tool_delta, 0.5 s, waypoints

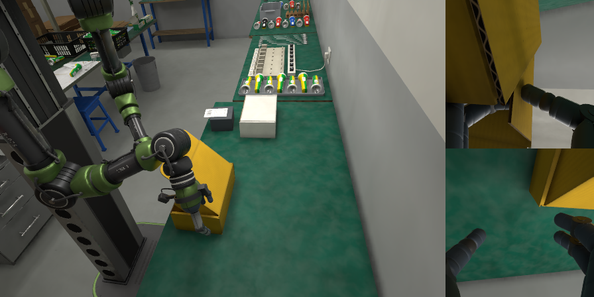R -111 609 467, 21 96 16, -5 -15 99, 79, tips 0 -49 145, 12 47 146, -12 48 147. L -139 677 782, 89 4 -46, 46 -25 85, 0, tips 0 9 129, 12 -10 131, -12 -7 128. Base. Camera 796, -7 63 78, 99 11 0

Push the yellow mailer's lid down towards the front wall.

R456555528456554448501t500501500i500500500m500499500 L502499501500500501499t500494497i500508495m500500500 B500500500
